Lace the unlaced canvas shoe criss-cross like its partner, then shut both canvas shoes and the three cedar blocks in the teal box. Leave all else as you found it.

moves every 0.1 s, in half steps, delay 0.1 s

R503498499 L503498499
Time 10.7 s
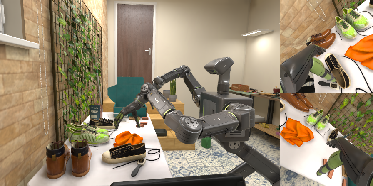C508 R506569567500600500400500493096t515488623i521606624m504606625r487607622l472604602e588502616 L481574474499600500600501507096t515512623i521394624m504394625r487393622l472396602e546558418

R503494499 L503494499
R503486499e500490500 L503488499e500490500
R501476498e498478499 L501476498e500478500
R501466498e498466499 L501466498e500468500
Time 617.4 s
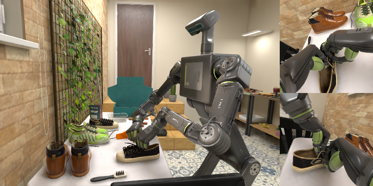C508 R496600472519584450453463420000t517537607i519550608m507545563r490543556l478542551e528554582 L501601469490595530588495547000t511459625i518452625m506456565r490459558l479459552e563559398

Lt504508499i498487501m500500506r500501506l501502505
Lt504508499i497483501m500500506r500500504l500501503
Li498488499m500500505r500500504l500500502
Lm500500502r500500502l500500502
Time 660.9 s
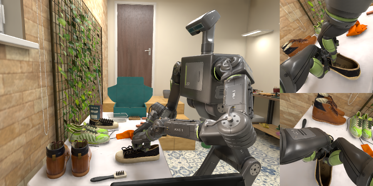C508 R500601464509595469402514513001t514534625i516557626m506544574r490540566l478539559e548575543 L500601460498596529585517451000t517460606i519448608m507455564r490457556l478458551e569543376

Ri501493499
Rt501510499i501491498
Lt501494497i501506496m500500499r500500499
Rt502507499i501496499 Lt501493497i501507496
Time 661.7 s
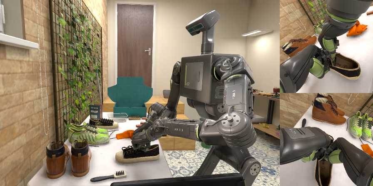C508 R500602464509595469402514513000t513544624i518550625m506544572r490540564l479539558e548575543 L500600459498596529585517451000t517460606i519449608m507455563r490457556l478458551e570543376

Rt504513495m500500497r500500497l501501498
Rm500500497l501501498
Rm500500497r500500497l500500498
Rm500500497r500500497l500500498
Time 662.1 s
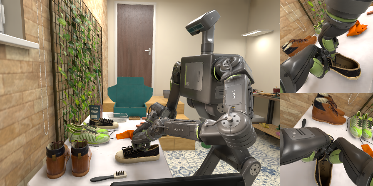C508 R499602464509595469402514513000t510544623i517550625m506544569r490540561l479540555e548575543 L500601459498596529585517451000t517460606i519448608m507455563r490457556l478458551e570543376

Rm500500497l500500498
Rm500500497r500501497l500501498
Rt506511496i502487495m500500499r500501499l500500499
Rt506502499i501497498m500500503r500500502l500500502
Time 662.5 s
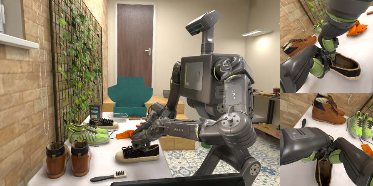C508 R499602464509595469402514513000t510544623i517550625m506544565r490541558l479540552e548575543 L500601459498596529585517451000t517460606i519448608m507455563r490457556l478458551e570543376

Rt505492501i499507500m500500506r500499507l500499503
Rt505489501i499511500m500500506r500499505l500499507
Ri498512500m500500506l500499505
Rt502493501i498511501m500499503r500500502
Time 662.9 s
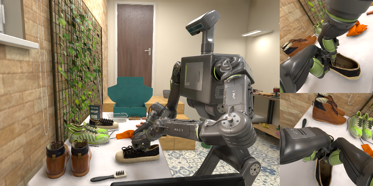C508 R500602464510595469402514513000t514536624i516555624m506544571r491540563l479539557e549575543 L500601460498596529585517451000t517460606i519448608m507455563r490457556l478458551e570543376

Ri498510501m500500502
Rt501497500i498510501
Rt501499500r499500502 L502498501501496503500
R499498502i499508502 L503498499501490509500
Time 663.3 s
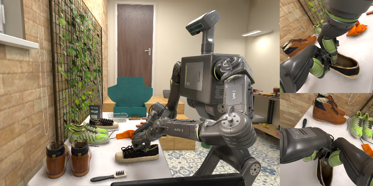C508 R500602463510595469402514512006t515531625i516560624m506544574r491540565l478539559e549575543 L500601460497596529585517451000t517459606i519448608m507455563r490457556l478458551e570543376

Rt501506499i500502501r500501501 L503498499500484513500
R501496504t501512497i501495499m500500497r500501498l501501498 L501498498500482513500
Rt502516495i502489496r500500497 L501498498500484513500
R499496502t501513496m500500497r500500497l501501497 L501498498502484513500
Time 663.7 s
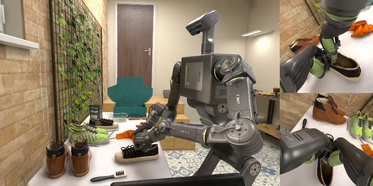C508 R500601464509595469402514512000t515537623i516559624m506544573r490540565l479539558e549575543 L499600459486595529589525461000t517459606i519448608m507455563r490457556l478458551e576549378

R500494500t501503499i500499500m500500497r500500497 L501498498502484511500
Rt500498501i499504502m500500497r500500497l500500498 L501498498499488508500
R502494501t501497501i499505502m500500497r500500497l500500498 L501498498500492506500t501492496i501508495
R500494500t500489503i498507503m500499504r500500502l500500502 L500500500500492506500t501495498i501506497
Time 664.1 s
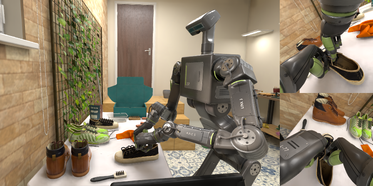C508 R500601464510595469402514512000t515542622i517555623m506544569r490540561l479540555e548575543 L499600458477593528590532470000t517459606i519448608m507455563r490457556l478458551e584555382

R500492500t500488503i498508503m500498504r500499503 L502500501500492506500t500496498i499505497
Rt501488502i499507502m500499504 L502498501501494504500t500495497i497505497
R502494501t501492501i499505501m500500502r500500502l500500502 L503498499501494504500t501495498
Lt501495498
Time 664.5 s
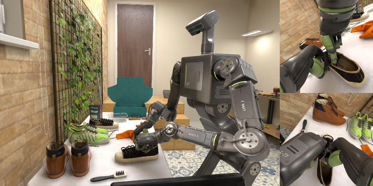C508 R500600463510595469402514512007t515530625i515561626m507543573r490539564l479540558e548575543 L499600458472592528590535475000t517460606i519448608m507455563r490457556l478458551e588558384

Rt501499500m500501501 Lm500500501
Rt501502500r500501501l500499501
Rt500504499 Ll500500501
Rt500505499
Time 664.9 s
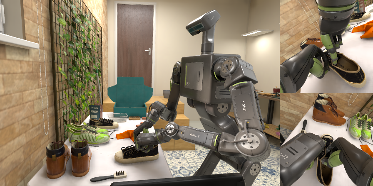C508 R500600463510595469402514512010t515528625i515563626m507543574r490540565l478539559e548575542 L499600458471592528590536476000t517461606i519448608m507455563r490457556l478458551e589558385

Ri500501500
L499500504l501500500
Rt501502500
Rt501502500i500501500
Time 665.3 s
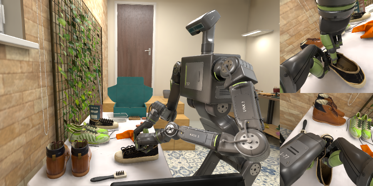C508 R500600463510595469402514512006t515531624i515563626m507544574r490540566l478539559e548575543 L498600458471592528590536476000t517461606i519448608m507455564r490457556l478458551e589559385

Rt501502500
Rt501502500i500501500
Ri499500500
L501498503500502500500
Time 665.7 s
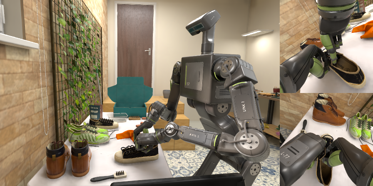C508 R500600463510595469402514512006t515532624i515562626m507544574r490540566l478539559e548575543 L498600458471592528590536476000t517461606i519448608m507455564r490457556l478458551e589559385

Rt501502500 L501498504499506497500
L499498504499512497500
R498500499 L497496503499514497500
R498502499i500500499 L497496503499514497500
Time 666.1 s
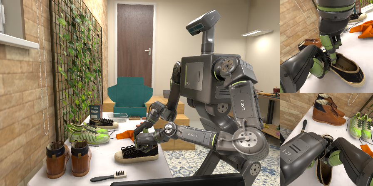C508 R500600463510595469402514512005t515533625i515562626m507544574r490540566l478539559e548575543 L498600459474592529589535470000t517461606i519448608m507455564r490457556l478458551e586557383

R497502501 L498496506499514497500
L499496504499512497500
R499500502i500501501 L499498502501508498500
R500500500t501501499 L499498502
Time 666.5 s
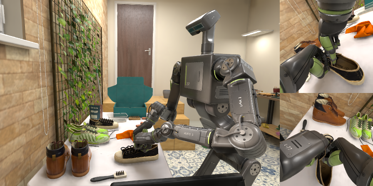C508 R500600463510595469402514512004t515533625i516560624m507544574r490540566l478539559e548575543 L498600459478593530586533462000t517461607i519448608m507455564r490457556l478458551e581552380

hold
hold
Rt501500500i499502501
hold
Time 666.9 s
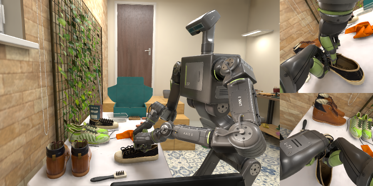C508 R499600463510595469402514512004t515533624i516561625m507544574r490540566l478539559e548575542 L498600459479593531586533461000t517461607i519448608m507455564r490457556l478458551e580551379

R501500503495498502500i499502500e493498515
R501500504490496503500e492496529
R501500504488496504500t500499500
R501500504486498504500
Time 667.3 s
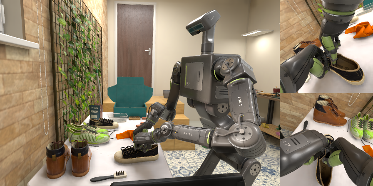C508 R499600463508593465401513510004t516533624i515561625m507544574r490540566l478539559e547575545 L498600459479593531586533461000t517461607i519448608m507455564r490457556l478458551e580551379

R501502503486498504500
R501500503488496504500
R501500503488496504500
R501500504488498504500i499503500
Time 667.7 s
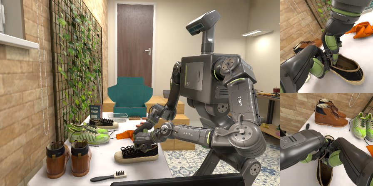C508 R499601463506590457401510507005t515532624i515561625m507544574r490540566l478539559e549575551 L498600459479593531586533461000t517461607i519448608m507455564r490457556l478458551e580551379

R501500503492498504500
Ri499503501
R499500502
hold
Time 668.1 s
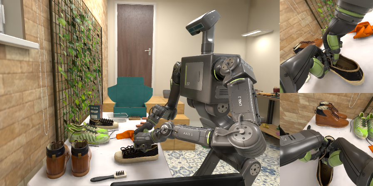C508 R499601463505588453400508505005t515532624i515562625m507544574r490540566l478539559e551574554 L498600459479593531586533461000t517461607i519448608m507455564r490457556l478458551e580551379

hold
hold
hold
hold
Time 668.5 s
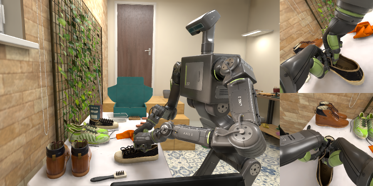C508 R499601463505588453400508505005t515532624i515561626m507544574r490540566l478539559e551574554 L498600459479593531586533461000t517461607i519448608m507455564r490457556l478458551e580551379

Rt500504500i501495500
R497500501i501494500
R496500501t500504500i501494500
Rt500504500i501494500
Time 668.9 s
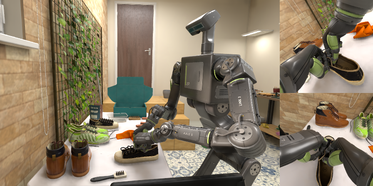C508 R499601464505588453400508505000t515535624i516557626m507544574r490540566l478539559e551574554 L498600459479593531586533461000t517461607i519448608m507455564r490457556l478458551e580551379

R500498500t500504500i501494499
Rt500504500i501494498
Rt500501500i500497499
Rt500505498i501493498
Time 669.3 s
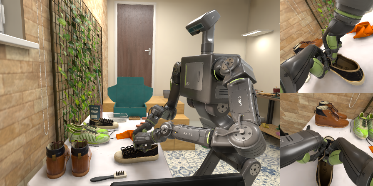C508 R498601464505588453401508505000t515538625i517552625m507544574r490540566l478539559e550574554 L498600459479593531586533461000t517461607i519448608m507455564r490457556l478458551e580551379

Rt500507497i501491497m500500497r500500498l501501498
Rr500500497 Lt501494497m500500499
Rt501505498i501493497m500500497l501500497 Li501506496
Rt501503499i501495498m500500497r500500497l500500498 Li501506497
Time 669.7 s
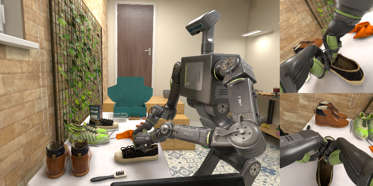C508 R498601463505588453401509505000t514541623i517549625m507544571r490540564l479540558e550574554 L498600459479593531586533461000t517461606i519448608m507455563r490457556l478458551e580551379

Rm500500497r500500497l500500498 Lt501495498i501505497
Rm500500497l500500498 Lm500500501
Rm500500497r500501497l500501498
Rr500500498l500500498 Li501506497
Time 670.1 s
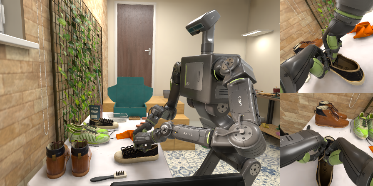C508 R498601463505588453401509505000t514541623i517549625m507544568r490540561l479540555e550574554 L498600459479593531586533461000t517461606i519448608m507455563r490457556l478458551e580551379

R504498501t501500500i500499500m500500501r499500500l501500500 Lt501494497
Rt501495501i499507501m500500505r500500502l501499504 Lt501493497i501507496m500500499
Rt500491502i498512501m500500506r500500506l500499504 Lt501494497i501506496
Ri498512500m500500506
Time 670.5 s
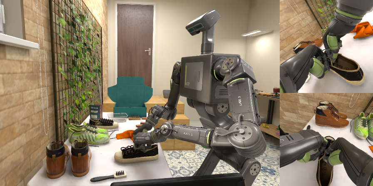C508 R499601463505588453401509505000t515539623i517552625m507544570r490540561l479539556e551574554 L498600459479593531586533461000t517460606i519448608m507455563r490457556l478458551e580551379

Ri499511500r500500504l500500502
Rt500498500i499508500l500500502 Lt501495498i501505497
R499498502i499507500
Ri499506501 Lm500500501
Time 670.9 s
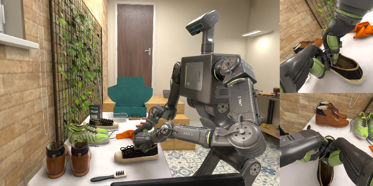C508 R499601463505588453401508505005t515532625i516561625m507544574r490540566l479539559e551574554 L498600459479593531586533461000t517460606i519448608m507455563r490457556l478458551e580551379

Ri499505501
Rm499500500
hold
hold
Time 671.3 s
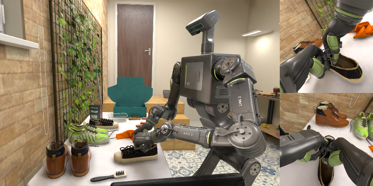C508 R499601463505588453401509505006t515532625i515563625m506544575r490540566l478539559e551574554 L498600459479593531586533461000t517460606i519447608m507455563r490457556l478458551e580551379

Ri499503501
R499498502498500499500
R499498502494500500500m500499499
R499500502491498501500 L499500502
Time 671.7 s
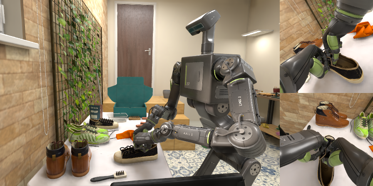C508 R499601463505588452401509505006t515532625i515563625m506544575r490540566l478539559e551574554 L498600459479593531586533461000t517460606i519447608m507455563r490457556l478458551e580551379

R499500502489498501500
R501500503489498501500i499502501
R501500503489498501500 L499498502
R501500503490498499500e498496518 L497500501
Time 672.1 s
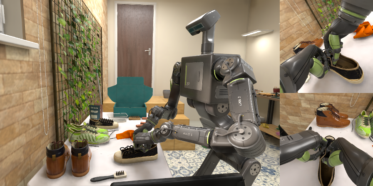C508 R499601463505584446400508503006t515532625i515563626m506543574r490540566l478539559e552574557 L498600459479593531586533461000t517460606i519447608m507455563r490457556l478458551e580551380

R502500501494498500500i500501500m501501501
hold
hold
hold
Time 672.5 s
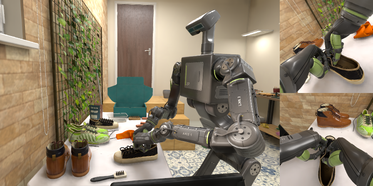C508 R499601463506582443400508502006t515532625i515563626m507544575r490540566l478539559e552574560 L497600459479593531586533461000t517460606i519448608m507455563r490457556l478458551e580551380

Ri500501500 Li501506497
Ri500500501
R499498502i500499500m499500500 Lt501494497
R499496502 Lm500500499
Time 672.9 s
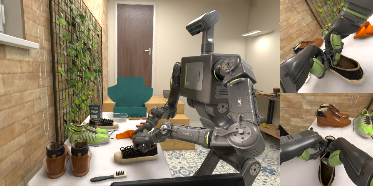C508 R499601463506582443400508502006t515532625i515563626m507544575r490540566l478539559e552574560 L497600459479593531586533461000t517460606i519448608m507455563r490457556l478458551e580551380

R499494502 Li501507496
R499494502
R499494502t500505500i501494500 Lt501493497
R497496501 Lt501492496i502508495
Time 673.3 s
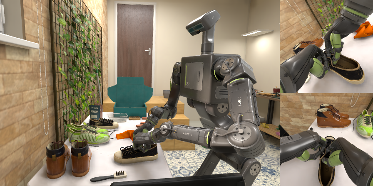C508 R499601464506582443400509502005t515532625i515561626m506544575r490540566l478539559e552573560 L497600459479593531586533461000t517460606i519448608m507455562r490457556l478458551e580551380

R497496501t500505500i501493500
R497498501t500505500i501492499 Lt501491495i502509494
R497498501t500505500i501492499 Lt501490495i500510494
R497498501t500506500i501492498 L503498503
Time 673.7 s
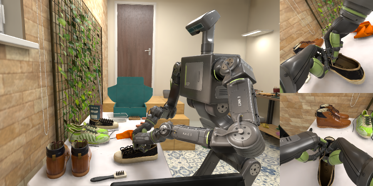C508 R498601464506582443400509502000t515538625i516556626m506544575r490540566l478539559e551573560 L497600459479593531586533461000t518460606i520448608m507455562r490457556l478458551e580551379

Rt501504498 Lt501492496i501509495
Rt501510496i502488496m500500498r500500499l501500499 Lt501491495
Rt502515494i503484494m500500497r500500497l501500497 Li501510494
Rt501510497i502489496m500500497 Lt501490495
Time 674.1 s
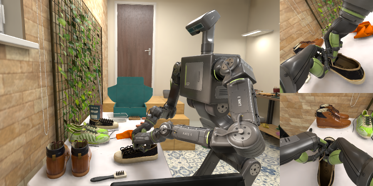C508 R497601464506582443400509502000t514539624i516553626m506544573r490540565l479539559e551573560 L497600459479593531586533461000t518460606i522448608m507455562r490457556l478458551e580551379

Rt501508498i501491497m500500497r500500497l501500497
Rm500500497r500500497l500500498
Rm500500497l500500498 Lt501492496i502508495
Rm500500497r500500497l500501498 Lt501493496i502508496
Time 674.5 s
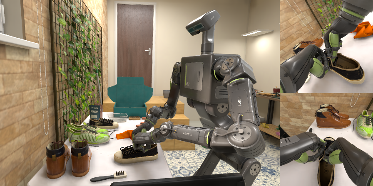C508 R497601464506582443400509502000t514539625i516553626m506544570r490540561l479539555e551573560 L497600459479593531586533461000t518460606i519448608m507455562r490457556l478458551e580551380

Lt501492496
Rm500500497r499501498 Lt501491495i502509495
Rl500501499 Lt501492496i501508495m500500501
Lt500499498i500500498m500501505r500502503l501501503
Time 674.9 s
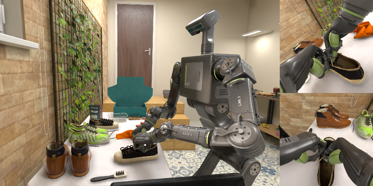C508 R497601464506582443400509502000t514539625i516553626m506544566r490541559l479540554e551573560 L497600459479593531586533461000t518460606i519448608m507455562r490457556l478458551e580551379

Lt500506500i499492499m499500508r500501505l501503505
Lt500509500i498490500m499499508r500502506l500502504
Lt500509501i498490500m500500506l500501503
Lt500505501m500500502r500500502
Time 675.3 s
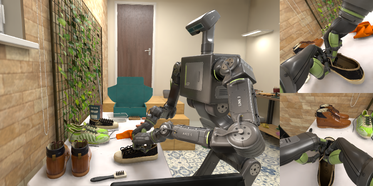C508 R497601464506582443400509502000t514539625i516553626m506544565r490541559l478541553e551573560 L497600460479593531586533461004t518466606i519440607m506455571r490459562l478461556e580551380

Lt500501501i499497501m500500502r500500502l500500502
Lt500499500i500500501m500500502r500500502
L501492498r500500502l500500502
L503478491i500502500m500501501r500500502
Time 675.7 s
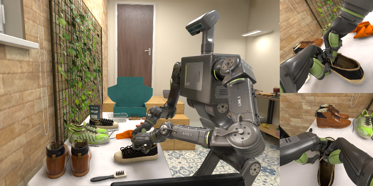C508 R497601464506582443400509502000t514539625i516553626m506544565r490541559l478541553e551573560 L497600460479593531586533461008t517469607i518436608m506456574r490459564l478461558e580551380

L501468485497502497500
L494466481495506490500l501500501
L480470478493512483500t500496500i501505500e436430470
L465476478489520471500i501505500e407408477
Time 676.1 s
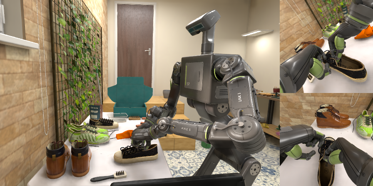C508 R497601464506582443400508502000t514539625i516553626m506544565r490541559l478541553e551573560 L497594456484594529586527458007t517468606i518438608m506457574r490459566l479461559e577546376

L452484486488520468500t500496500i501505500e397418499
L444498504491516476500i500505500e408450523
L441510518494512481500t500498500i500505500
L439512524493510483500t500503500i500505500
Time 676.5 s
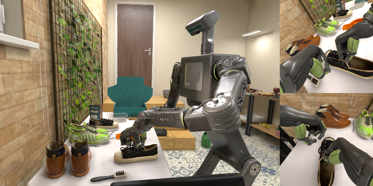C508 R497601464506582443400509502000t514539625i516552626m506544565r490541559l478541553e551574560 L486594453506597521583507445000t517464606i519444608m506457574r490459566l479461559e557531375

L439514524493510485500t500501500i500502499
L439514524494510485500t501497498i501504497m500500499r500500499l500500499
L453510520496508488500t500496500i500502499m500499500r500500501l500500501
Lt500496500l500500501
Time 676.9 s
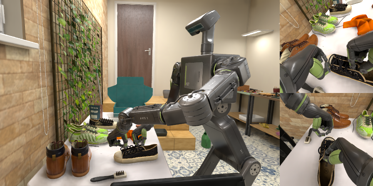C508 R497601464506582443400508502000t514539625i516552626m506544565r490541559l478541553e551574560 L473597458519597516579494439000t518463606i519448607m506457573r490459565l479461559e542530388

L497500501t500497501m500500501r500500501
Lt500496500
Lt500496500i500501500l500500499
R500498500 Lt500498499i500503499m500500499r500500498l500500498
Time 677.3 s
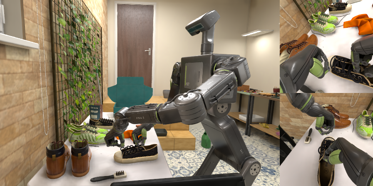C508 R497601464506582443400508502000t514539625i516552626m506544565r490541559l478541553e551574560 L472598459520597514578493438000t518460607i519448608m506457574r490459566l479461560e539530392

L502498501m500500497r500500497l501500497
L503498499i501504498r500500497
Lm500500497r500500497l501500498
Lt500498498m500500497r500500497l500499498
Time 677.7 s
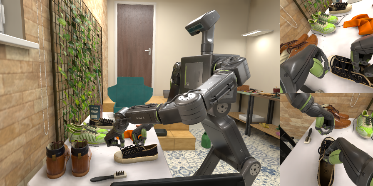C508 R497601464506582443400509502000t514539625i516552626m506544565r490541559l478541553e551574560 L472598458520597514579493439000t517460607i519449608m507457571r490459564l479461557e539530392

Lr500499498
Ll500499499
L501498503500504500500
L500506506493524502500r500500499
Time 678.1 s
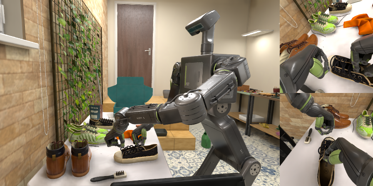C508 R497601464506582443400508502000t514539625i516552626m506544565r490541559l478541553e551574560 L472598458520597514578493438000t517461606i520449608m507457569r490459561l479460555e539530392

L496514511486546504500
L495516513484552505500
L498516512486546504500i500502499
L502520507492528504500
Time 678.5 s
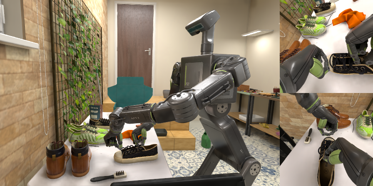C508 R497601464506582443400509502000t514539625i516552626m506544565r490541559l478541553e551574560 L471601460520598499556487418000t517461606i520449608m507457569r490459561l479460555e535531399

L505522504i500501499
L506524500m500499499e499506508
L506520500t501496498i501503498
L504512499t501493496i501506496l500500499
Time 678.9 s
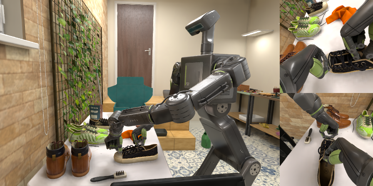C508 R497601464506582443400508502000t514539625i516552626m506544565r490541559l478541553e551573560 L471606460519598495549486414000t517460606i519449607m507456568r490459561l479460555e533532404

Lt502490495i502509495m500500498r499499498l500500498
Li502508496m500500497r500500497
Lr500499497l500499498
R502498501502500501500t502509497r500501499 Lm500500497l500499498
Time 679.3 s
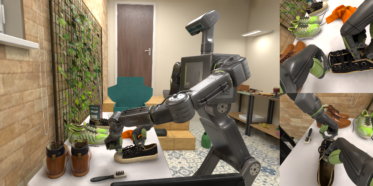C508 R497601464506582443400508502000t514539625i516552626m506544565r490541559l478541553e551573560 L471607461518598495550487414000t517460605i519450607m507456566r490459559l478460553e533532404

R508496501512498502500t502510497i502490497l500500499 Lm500499498r500499498
R513494500522496503500m500501499 Lm500499498r499499498l500499499
R515494501528496503500r500501499 L505506498
R514494503530496504500 Ll500500499
